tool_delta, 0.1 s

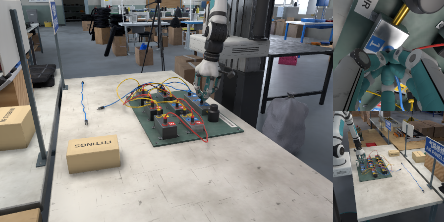R 150 356 1008, -15 99 1, -99 -15 6, 3, tips 0 -12 147, 12 -5 148, 6 6 144, -5 5 143, -12 -5 148. Base. Camera 437, 0 39 92, 100 0 0

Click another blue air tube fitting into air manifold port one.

R498498513501500500497t500502499i498502499m493502500r508498498l502502499 B500500500
